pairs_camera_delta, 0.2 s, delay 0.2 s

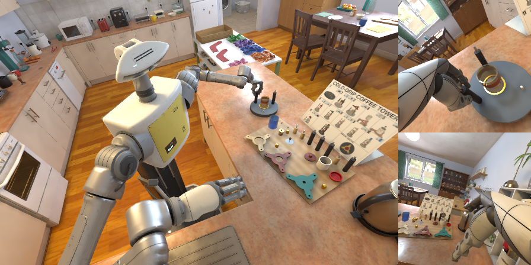R 68 169 543, 54 16 83, 78 -47 -41, 104, tips 9 -10 133, 25 112 135, 7 113 135, -11 113 131. L 424 -289 1350, 15 68 72, -87 44 -24, 16, tips 16 -34 133, 26 -66 135, 6 -67 135, -11 -47 60. Base. Camera 927, -13 -69 -71

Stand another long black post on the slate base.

R: position x=-1 y=+0 z=+0 rotation rx=+0.1 ry=+0.0 rz=+0.0 thumb thumb_x=+0 thumb_y=+0 thumb_z=+0 index index_x=+0 index_y=+0 index_z=+0 ring ring_x=+0 ring_y=+0 ring_z=+0 | L: position x=-2 y=-8 z=-8 grip=+16 thumb thumb_x=-2 thumb_y=+10 thumb_z=+0 index index_x=-1 index_y=-11 index_z=+0 middle middle_x=+0 middle_y=-11 middle_z=+0 ring ring_x=+0 ring_y=+2 ring_z=+5 | base forward=+0 left=+0 turn_left=+0.0
